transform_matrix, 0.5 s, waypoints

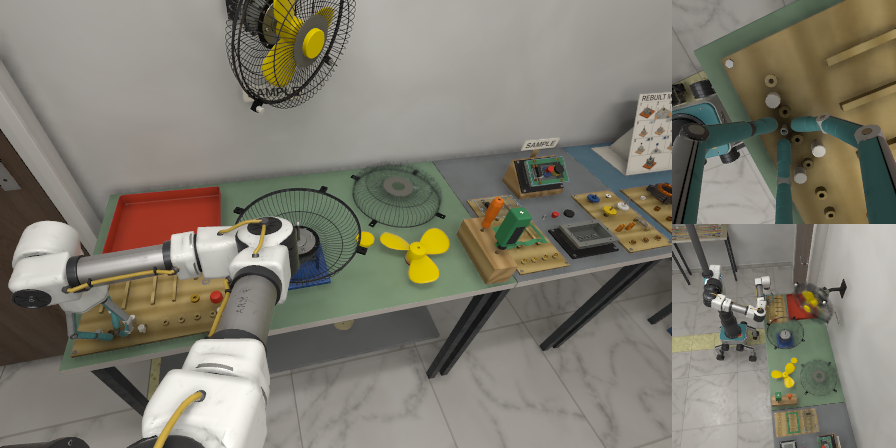R 427 110 827, 0 0 -100, 71 -70 -1, 17, tips 0 -15 200, 13 8 200, -13 8 200. Base. Camera 9 -314 1601, 69 -10 -72, -9 -99 6
matrix: 0.701 0.713 -0.005 0.427 0.713 -0.701 0.005 0.110 0.000 -0.007 -1.000 0.827; gripper: 0.017; thumb: 0.000 -0.015 0.200; index: 0.013 0.008 0.200; middle: -0.013 0.008 0.200
base: 0.000 0.000 0.000

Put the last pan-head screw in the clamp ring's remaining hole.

gripper: 0.000; thumb: 0.000 -0.004 0.200; index: 0.006 0.004 0.200; middle: -0.005 0.003 0.200
base: -0.001 0.000 0.000
